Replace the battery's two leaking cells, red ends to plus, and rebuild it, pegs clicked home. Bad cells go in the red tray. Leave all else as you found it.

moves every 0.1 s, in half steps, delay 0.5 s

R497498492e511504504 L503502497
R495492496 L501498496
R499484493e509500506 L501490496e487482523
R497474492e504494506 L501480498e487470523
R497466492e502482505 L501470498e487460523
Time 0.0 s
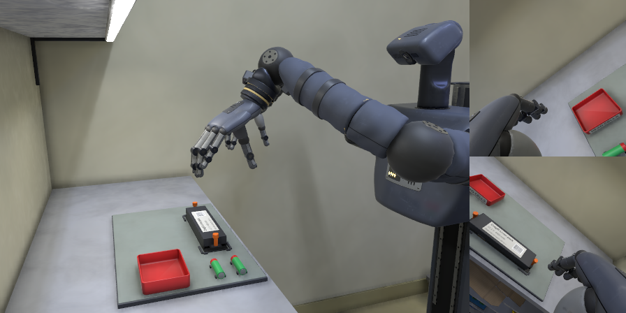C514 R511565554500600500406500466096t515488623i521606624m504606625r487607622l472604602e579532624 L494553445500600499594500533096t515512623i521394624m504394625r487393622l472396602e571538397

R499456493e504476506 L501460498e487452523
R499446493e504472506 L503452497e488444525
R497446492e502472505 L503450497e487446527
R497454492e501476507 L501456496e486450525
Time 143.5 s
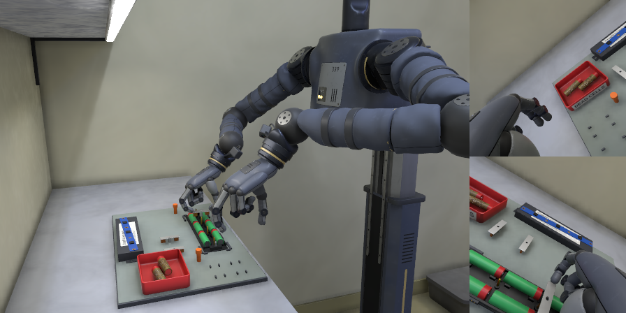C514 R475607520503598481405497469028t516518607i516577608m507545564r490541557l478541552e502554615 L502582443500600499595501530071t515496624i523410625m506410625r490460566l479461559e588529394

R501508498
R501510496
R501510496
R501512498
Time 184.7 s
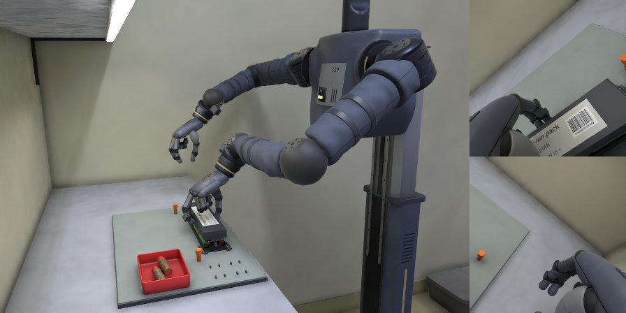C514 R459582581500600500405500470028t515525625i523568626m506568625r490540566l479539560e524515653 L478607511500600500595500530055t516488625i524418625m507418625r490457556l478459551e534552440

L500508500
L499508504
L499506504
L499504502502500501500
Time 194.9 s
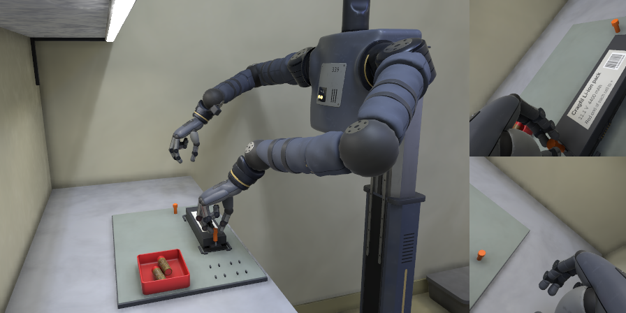C514 R459582581500600500405500470028t515525625i523568626m506568625r490540566l479539560e524515653 L487603483496600498599504486006t516465624i524444625m506444625r490458556l478459551e555539408

L501514496t500481493i498508497m500510495
Li498509497
Lt501480492i498508497
hold
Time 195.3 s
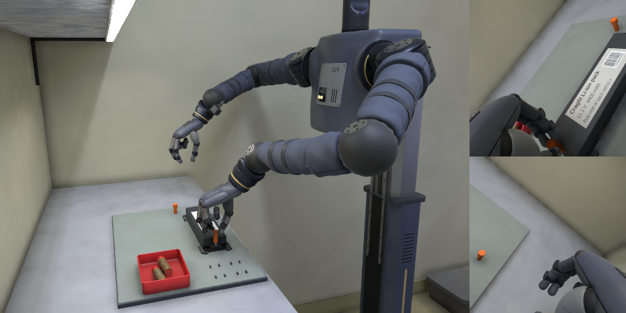C514 R459582582500600500405500470028t515525625i523568626m506568625r490540566l479539560e524515653 L487604483495600498599505486006t516465624i524444625m506444625r490458556l478459551e555539408

L501512496
L501516496
L501522496
L502524494
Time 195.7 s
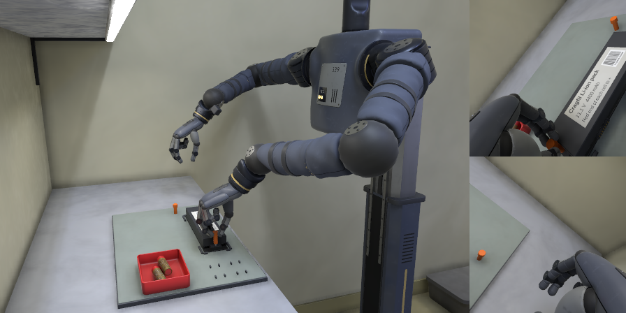C514 R459582582500600500405500470028t515525625i523568626m506568625r490540566l479539560e524515653 L487605483495600498599505486006t515465624i523444625m507444625r490457556l478458551e555540409

L504526495
L502524494
L504528495
L505532493
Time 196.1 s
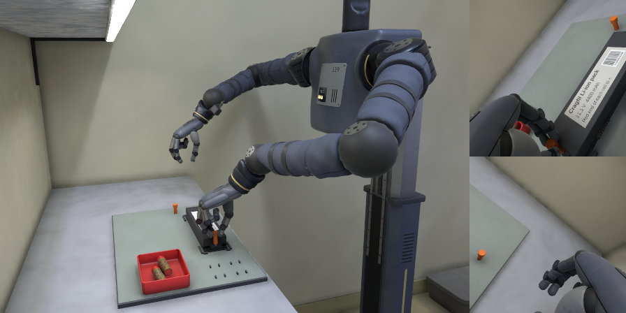C514 R459582582500600500405500470028t515525625i523568626m506568625r490540566l479539560e524515653 L487605483495600498599505486005t515465624i523444625m507444625r490457556l478458551e555540409

L505534493
hold
hold
L505524493
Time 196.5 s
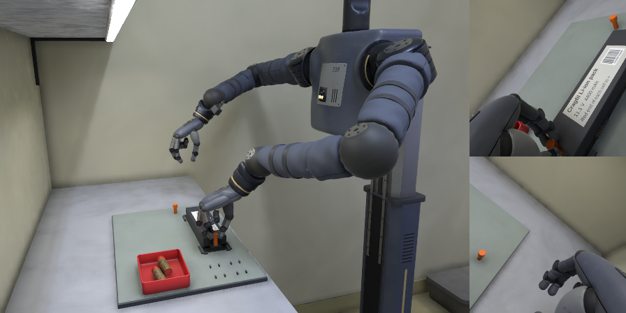C514 R459582582500600500405499470028t515525625i523568626m506568625r490540566l479539560e524515653 L486606483494600499599505486005t515465624i523445624m507444625r490457556l478458551e556541409

L504514495
L501510496
L501508496t502485495i499506498m499508497
L501508496t501495499i500502499m499503499
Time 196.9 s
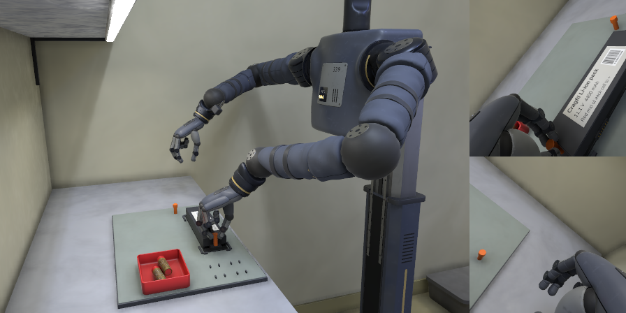C514 R459582582499600500405499470028t515525625i523568626m506568625r490540566l479539560e524515653 L486606483493600499599506486006t515466624i523445624m507445625r490457556l478458551e556541409

Lt500501500i500499500m500499500
Lt500502500i500498500m500498500
Lt500503500i500497500m501497500
Lt500504500i500495500m501496500
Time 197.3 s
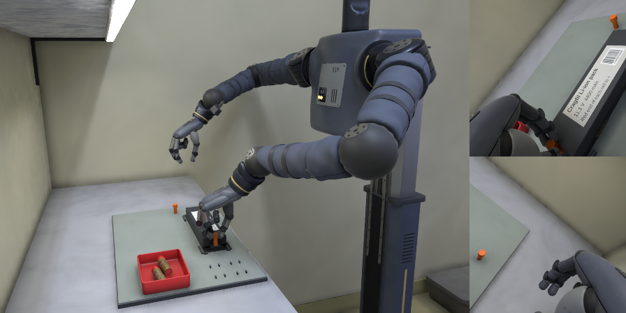C514 R459582582500600500405500470028t515525625i523568626m506568625r490540566l479539560e524515653 L487606483495600499599505486006t515465624i523445625m507444625r490457556l478458551e556541409

Lt500507500i500489501m500490500r500502504l501502503
Lt500504500i500487501m499490500r500501503l500501503
Li500487502m499494500r500502507l501502505
Li501489501r500501504l500501503
L501504496i501491501m500501500l500500502
L501492496i501493501r500500502l500500502
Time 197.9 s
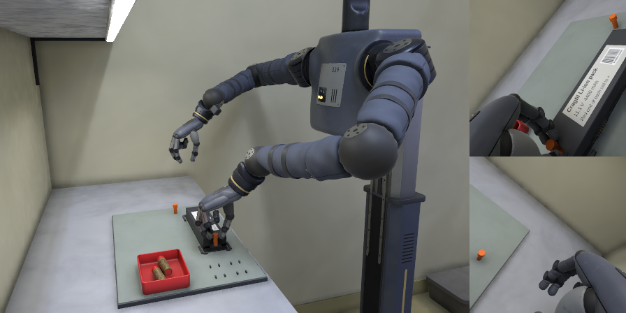C514 R459582582500600500405500470028t515525625i523568626m506568625r490540566l479539560e524515653 L487606483495600499599504486012t515469624i523443624m507441625r490457556l478458551e556541409

L500478496i501497501r500500502
L501472492i500504500r500500502
L504478491i500506500r500500502l500500502
L503488493i500506500r500500502e478490511
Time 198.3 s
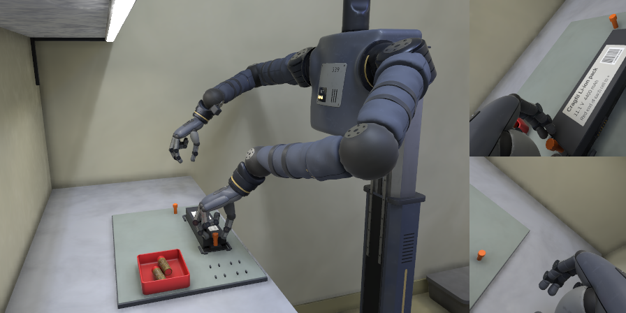C514 R459582582500600500405500470028t515525625i523568626m506568625r490540566l479539560e524515653 L487606483495600499599505486026t515473624i523432624m507432625r490460562l478460556e556541409

Ll501500501
hold
Ll501501501
R501504492 L501502496
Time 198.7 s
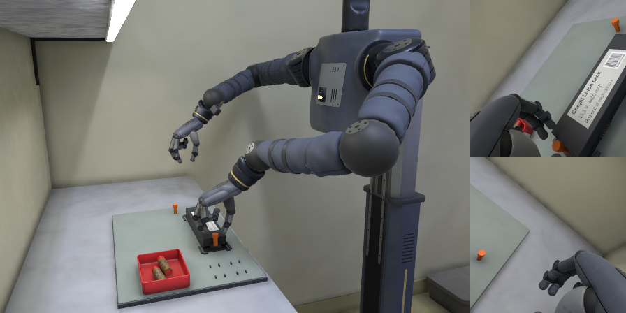C514 R459582581500600500405500470028t515525625i523568626m506568625r490540566l479539560e524515653 L487602482495600498599504486028t515473624i524427626m507433625r490460564l478460558e556539408

R499514476500494500500 L506490485
R496526455499484502500 L509476471500498500500t500505500i500495500m500495500
R493538432499476504500 L515472457501488498500t500513500i500487500m500487500
R491546415498470506500 L520474444501478496500t500521500i500480500m500479500
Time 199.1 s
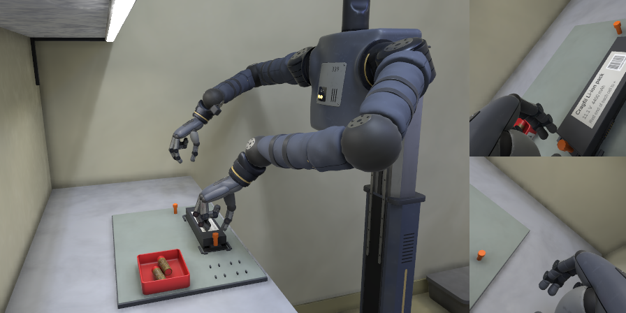C514 R459582581500600500405500470028t515525625i523568626m506568625r490540566l479539560e524515653 L487600481496600498599504486026t515473624i524433626m507433625r490460566l479460559e556537407

R490552408498468506500 L526474429503474497500i500483500
R491552410497468507500 L530472419503472499500t500511500e530474480
R493546420495468507500 L532472416501472498500
R494540433496470505500 L531472418501474496500
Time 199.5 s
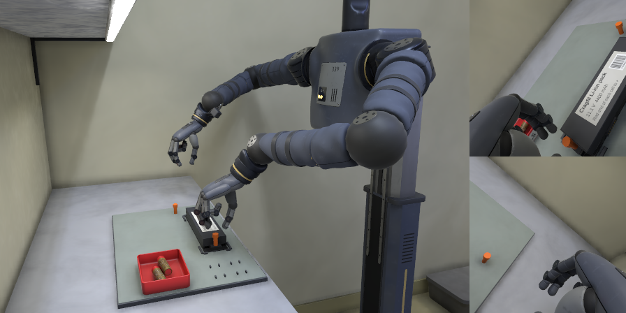C514 R458585577499600499406499465028t515525625i523568626m506568625r490540566l479539560e521518651 L488597479495600498599504487027t515474624i524432626m507432625r490460566l479461560e558535405

R495536453499482504500 L529474421501476496500
R496532466 L526476429501478498500
R501520481 L520482445501482498500
L513490462501488498500
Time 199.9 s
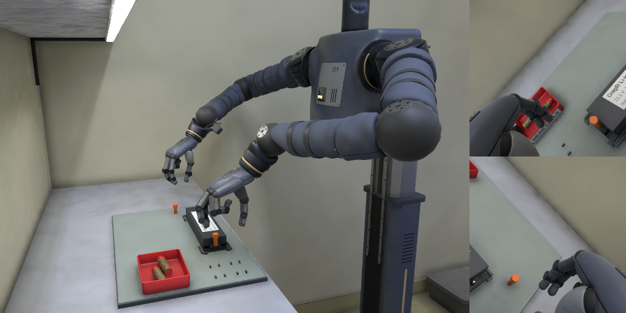C514 R455595558495600497418495444028t515525625i523568626m506568625r490540566l479539560e511529642 L494591465497600499600503506068t515494624i524411626m507412625r490460566l479461560e569530398

L507498481501494498500
L503502493
hold
hold
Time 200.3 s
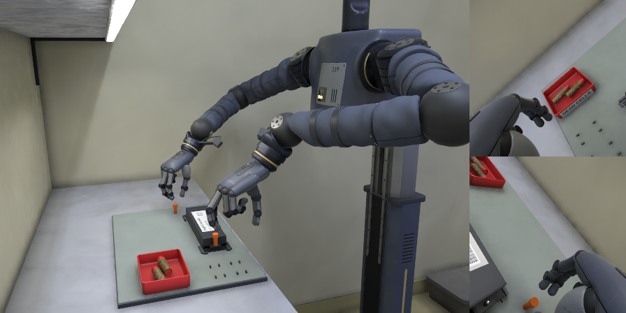C514 R454603547494600495427492432028t515525625i523568626m506568625r490540566l479539560e506536635 L500584448499600500597501524070t515496624i524411626m507411625r490460566l479461560e582523393

R501502496
hold
R499508497
R494520498
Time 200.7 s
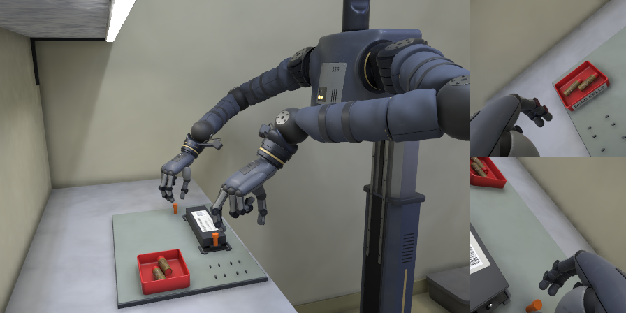C514 R454604547493600495427491433028t515525625i523568626m506568625r490540566l479539560e506536634 L502582443500600500595500530070t515496624i524411626m507411625r490460566l479461560e586521392

R496528499
R498528499
R501522498
L501502498
hold
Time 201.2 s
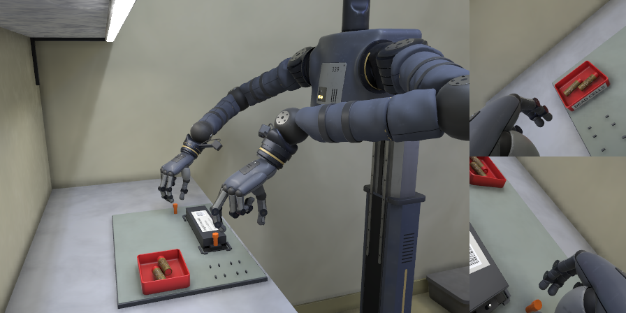C514 R453604546493600494427491433028t515525625i523568626m506568625r490540566l479539560e506536634 L502582443500600500595500530070t515496624i524411626m507411625r490460566l479461560e586522392

hold
Rt500506500i500494500m500495500
hold
Rt500506500i500494500m500495500
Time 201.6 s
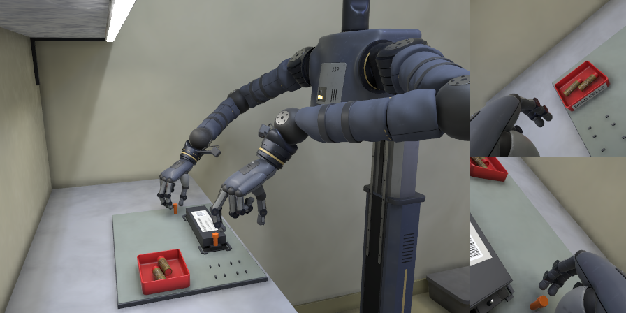C514 R453609547494600495427492433028t515525625i523568626m506568625r490540566l479539560e506539633 L502582443500600500595500530070t515496624i524411626m507411625r490460566l479461560e586522392

Rt500506500i500494500m500495500
Rt500505500i500494500m500495500
Rt500505500i500493500m500495500
Rt500501500i500497500m500495500
Ri500499499m500495500
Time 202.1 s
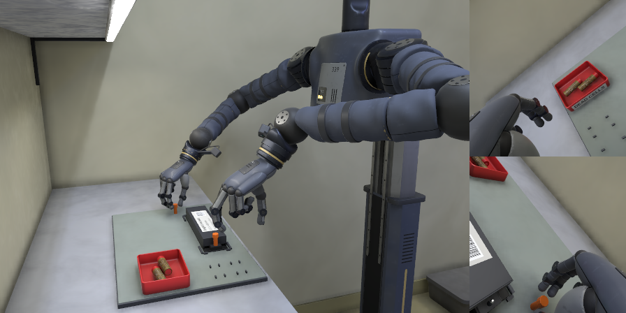C514 R453609547493600494427491433020t515529625i523564626m506565625r490540566l479539560e506539633 L502582443500600500595500530070t515496624i524411626m507411625r490460566l479461560e586522392

Rt501508498i499495498m500498499l500500499
Rt502516495i499492497m500496497r500500498l500500497
Rt502520493i498491497m500495496r500500497l501500497
Rt501517494i498491497m500494497
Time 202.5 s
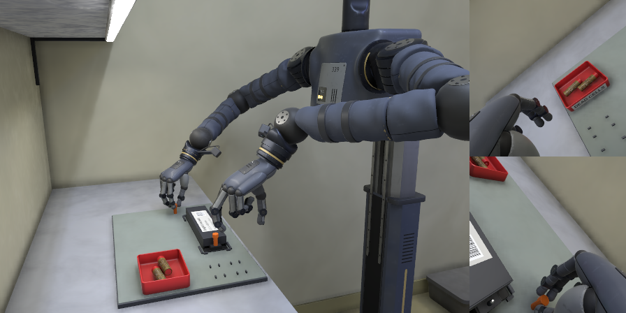C514 R453609547493600494427491433010t515534625i524558626m506559626r490540566l479539560e506539633 L502582443500600500595500530070t515496624i524411626m507411625r490460566l479461560e586522392

Rm500493497r500500497l501501497
Rr500500497
hold
Rr500500497l500500498
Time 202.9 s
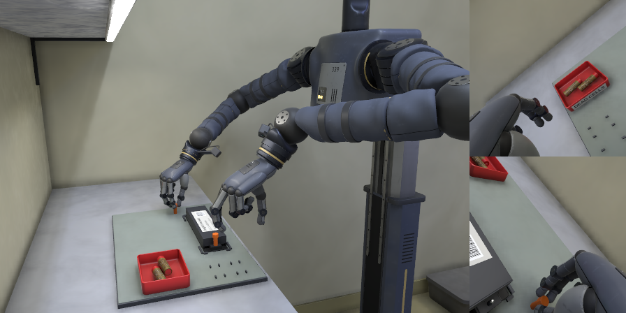C514 R453609547493600494427491433007t515535625i524556626m506557625r490540566l479539559e506539633 L502582443500600500595500530070t515496624i524411626m507411625r490460566l479461560e586522392

hold
hold
R501498498t502516495r499501498l500501498
R501494498
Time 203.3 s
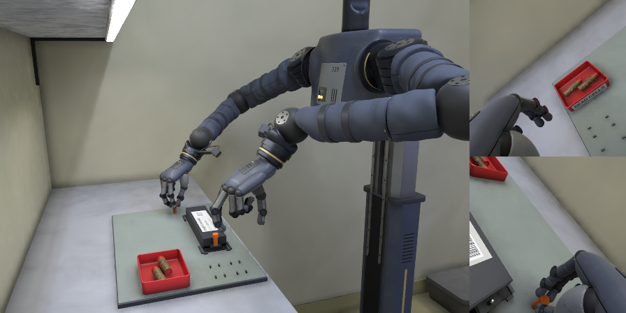C514 R453609547493600495426491433006t515536624i524556626m506558625r491540562l479540555e506539633 L502582443500600500595500530070t515496624i524411626m507411625r490460566l479461560e586522392

R501490496
R503482497r500501499l500501499
R506470496
R516464493
R536464486m499492496r500501499e510474523
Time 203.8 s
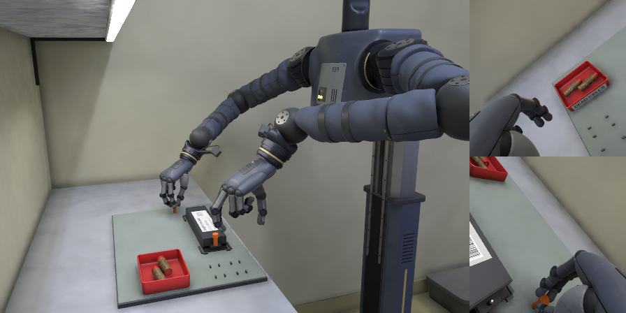C514 R453609547493600494427491433006t515536625i524556626m507558625r490540558l479541552e506539633 L502582443500600500595500530070t515496624i524411626m507411625r490460566l479461560e586522392

R551474480
R561490477
R556504479r500502499
R541510484
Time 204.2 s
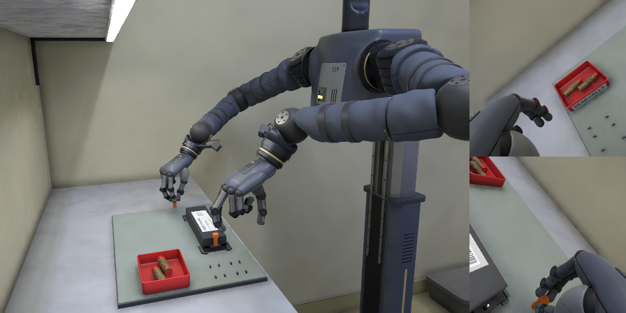C514 R453603546493600494426491433006t515536625i524556626m507558625r490541557l478542551e506537634 L502582443500600500595500530070t515496624i524411626m507411625r490460566l479461560e586522392

R523512490
R509508493
hold
hold
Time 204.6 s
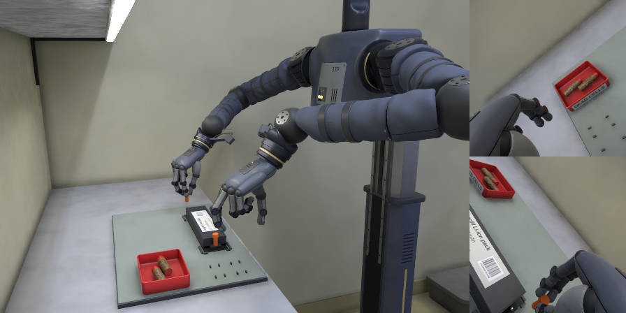C514 R464599543493600494427491433006t515536625i524555626m506558625r490542556l478542551e507536635 L502582443500600500595500530070t515496624i524411626m507411625r490460566l479461560e586521392

hold
R503504499497500497500
R503508499497500492500
R503508499498500495500
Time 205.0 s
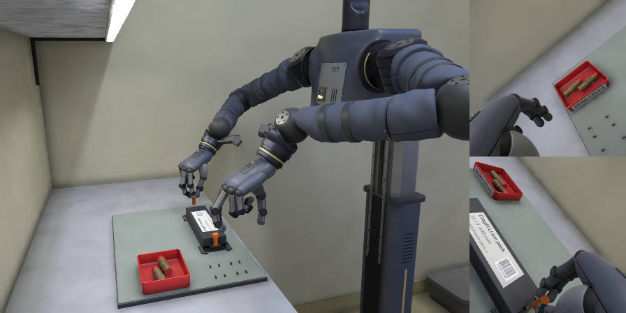C514 R469600541493600494426491433006t515536625i524555626m506558625r490543556l478542551e508538635 L502582443500600500595500530070t515496624i524411626m507411625r490460566l479461560e586521392

R502508494
R502510494
R503510493
R502508494
R501508496
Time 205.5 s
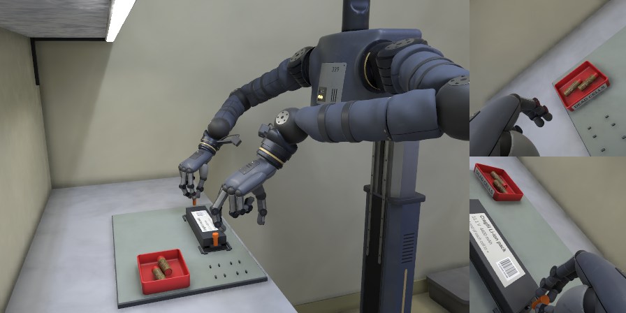C514 R469601542496600493426493433006t515536625i524555626m506558625r490543556l478542551e508538635 L502582443500600500595500530070t515496624i524411626m507411625r490460566l479461560e586521392

R501508498
R501510498
R501512496
R501512496
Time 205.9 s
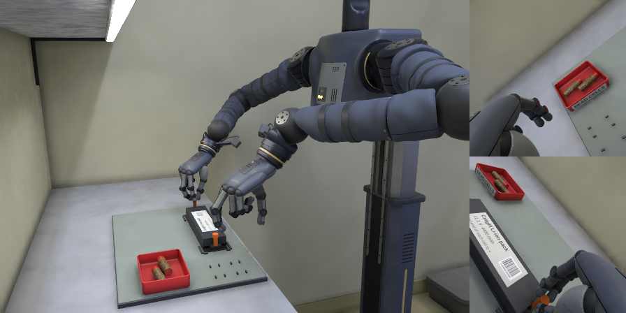C514 R469602541497600492426492433006t515536625i524555626m506558625r490543556l478542551e508539635 L502582443500600500595500530070t515496624i524411626m507411625r490460566l479461560e586521392

R503514499t503517494i498491497
R503516499t503519492i498490496m500492496
Rt503521492i497489496m500491496
R500512500t503522491i497488495m500490496
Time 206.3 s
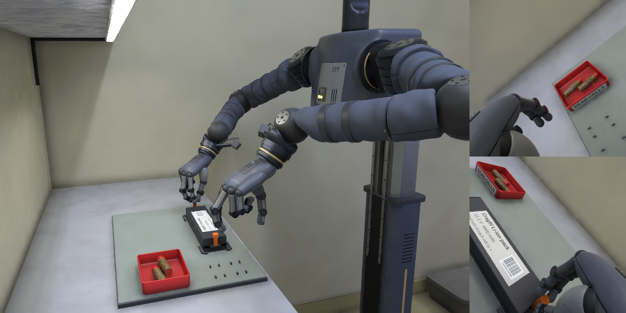C514 R469604541497600492426492433005t515536625i524555626m506558625r490543556l478542551e508539635 L502582443500600500595500530070t515496624i524411626m507411625r490460566l479461560e586521392

hold
hold
R500516500
R500520500
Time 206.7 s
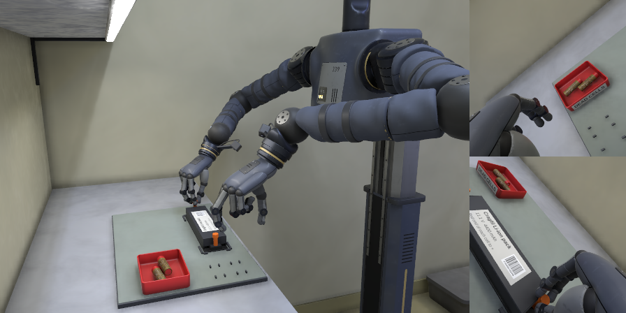C514 R469605541496600492426492433005t515536624i524555626m506557624r490543556l478542551e508540634 L502582443500600500595500530070t515496624i524411626m507411625r490460566l479461560e586521392

R502524501
R502528501
R502530501
R501532503
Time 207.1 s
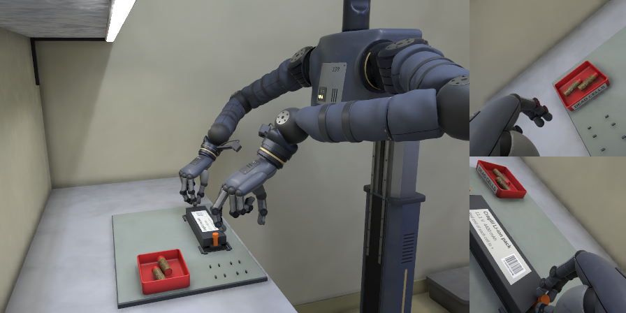C514 R469605541496600492426492433005t515537624i525555626m507557625r490543556l478542551e508540634 L502582443500600500595500530070t515496624i524411626m507411625r490460566l479461560e586521392

R501530503
R501532503
R501534503
hold
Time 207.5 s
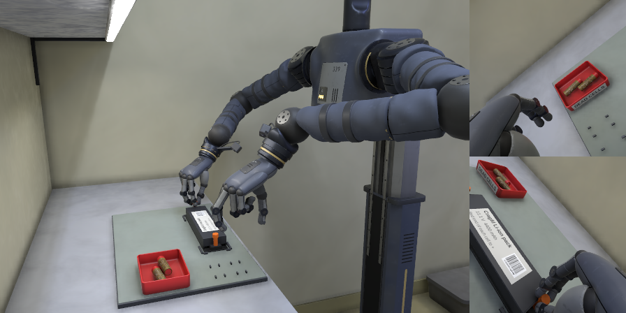C514 R469606540496600492427491433004t515537624i525555625m507557624r490543556l478542551e508541634 L502582443500600500595500530070t515496624i524411626m507411625r490460566l479461560e586521392

hold
R501522503
R502514501
R501510498
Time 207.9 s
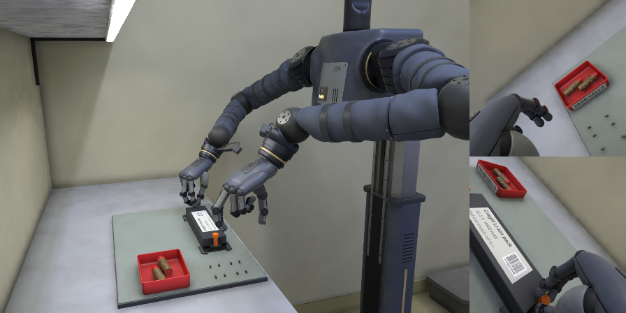C514 R469606540495599491427490433004t515536624i524554625m507557624r490543556l478542551e509541634 L503582443500600500595500530070t515496624i524411626m507411625r490460566l479461560e586521392

R501508498t502517494i497492497m499493497
Rt500506498i499497499m500498499
Rt500499500i500501500m500501500
R501508498t500498500i501502500m500502500
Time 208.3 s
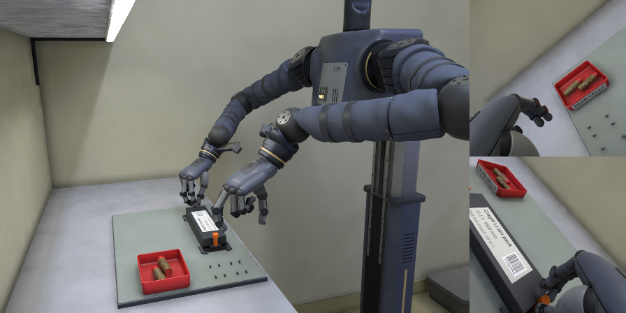C514 R469606541496600491427491433004t515536624i525554625m507557625r490543556l478542551e509541634 L502582443500600500595500530070t515496624i524411626m507411625r490460566l479461560e586522392

Rt500497500i500503500m500503500
Rt500496500i500505500m500504500
R503506499t501491500i501513500m500509500r500498504l501498502
Rt500494500i501515500m500507500l501497503
Ri500514500r500498507l501498506
